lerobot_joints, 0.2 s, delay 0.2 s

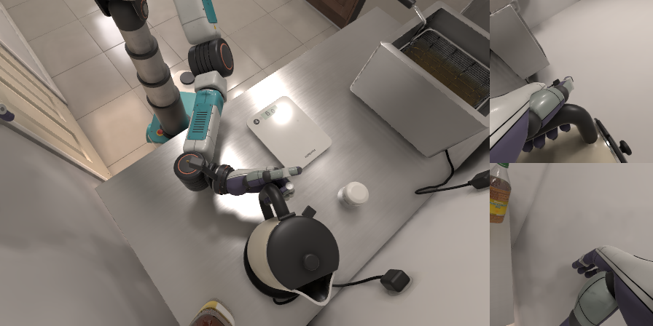R joints 70 -3 -37 85 18 -111 41, 600 46 302, 0 0 -100, 100 0 0, 93, tips 15 -10 122, 21 103 119, 4 105 123, -13 105 119, -28 101 98. L joints 36 23 -12 64 106 77 3, 627 535 210, 75 62 22, 64 -76 -3, 0, tips 54 -100 78, 21 -38 84, 5 -36 76, -11 -33 70, -27 -36 67. Torso joints 490. Camera 721 447 666, -36 0 -93, -10 99 4
{"right_j1.pos": 69.6, "right_j2.pos": -2.5, "right_j3.pos": -37.4, "right_j4.pos": 84.9, "right_j5.pos": 17.8, "right_j6.pos": -110.9, "right_j7.pos": 40.7, "right_grip.pos": 100, "right_thumb_x.pos": 14.8, "right_thumb_y.pos": -9.7, "right_thumb_z.pos": 122.0, "right_index_x.pos": 21.3, "right_index_y.pos": 103.4, "right_index_z.pos": 119.1, "right_middle_x.pos": 3.9, "right_middle_y.pos": 105.1, "right_middle_z.pos": 122.9, "right_ring_x.pos": -12.6, "right_ring_y.pos": 105.4, "right_ring_z.pos": 119.5, "right_little_x.pos": -28.4, "right_little_y.pos": 101.5, "right_little_z.pos": 98.4, "left_j1.pos": 36.2, "left_j2.pos": 23.1, "left_j3.pos": -12.4, "left_j4.pos": 64.2, "left_j5.pos": 105.9, "left_j6.pos": 77.0, "left_j7.pos": 2.7, "left_grip.pos": 0, "left_thumb_x.pos": 54.3, "left_thumb_y.pos": -99.9, "left_thumb_z.pos": 77.9, "left_index_x.pos": 20.9, "left_index_y.pos": -38.2, "left_index_z.pos": 83.5, "left_middle_x.pos": 4.9, "left_middle_y.pos": -36.1, "left_middle_z.pos": 76.2, "left_ring_x.pos": -11.0, "left_ring_y.pos": -32.8, "left_ring_z.pos": 70.0, "left_little_x.pos": -27.2, "left_little_y.pos": -35.6, "left_little_z.pos": 66.7, "t1.pos": 490.2}

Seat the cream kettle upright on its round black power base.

{"right_j1.pos": 69.5, "right_j2.pos": -2.4, "right_j3.pos": -37.4, "right_j4.pos": 85.3, "right_j5.pos": 17.8, "right_j6.pos": -111.1, "right_j7.pos": 40.7, "right_grip.pos": 100, "right_thumb_x.pos": 14.8, "right_thumb_y.pos": -9.7, "right_thumb_z.pos": 122.0, "right_index_x.pos": 21.3, "right_index_y.pos": 103.4, "right_index_z.pos": 119.1, "right_middle_x.pos": 3.9, "right_middle_y.pos": 105.1, "right_middle_z.pos": 122.9, "right_ring_x.pos": -12.6, "right_ring_y.pos": 105.3, "right_ring_z.pos": 119.5, "right_little_x.pos": -28.4, "right_little_y.pos": 101.5, "right_little_z.pos": 98.4, "left_j1.pos": 37.4, "left_j2.pos": 23.8, "left_j3.pos": -12.0, "left_j4.pos": 62.0, "left_j5.pos": 105.7, "left_j6.pos": 75.1, "left_j7.pos": 5.0, "left_grip.pos": 0, "left_thumb_x.pos": 55.0, "left_thumb_y.pos": -100.0, "left_thumb_z.pos": 78.0, "left_index_x.pos": 21.8, "left_index_y.pos": -37.3, "left_index_z.pos": 76.6, "left_middle_x.pos": 4.9, "left_middle_y.pos": -35.4, "left_middle_z.pos": 70.6, "left_ring_x.pos": -11.0, "left_ring_y.pos": -32.8, "left_ring_z.pos": 65.9, "left_little_x.pos": -27.2, "left_little_y.pos": -36.1, "left_little_z.pos": 65.3, "t1.pos": 490.5}
